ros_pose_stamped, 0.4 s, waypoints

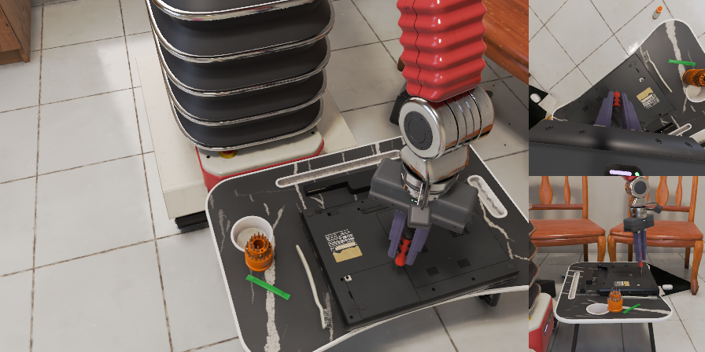R 658 112 379, 9 2 -100, -72 -69 -8, 17. Camera 922 -190 1023, -58 17 -79, 29 96 -1
pose: {position: {x: 0.6576, y: 0.1118, z: 0.3788}, orientation: {x: -0.918, y: 0.394, z: -0.040, w: 0.027}}
gripper: {position: 0.0168}

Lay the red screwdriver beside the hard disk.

pose: {position: {x: 0.6692, y: 0.0995, z: 0.3794}, orientation: {x: -0.994, y: 0.091, z: -0.063, w: 0.013}}
gripper: {position: 0.0067}
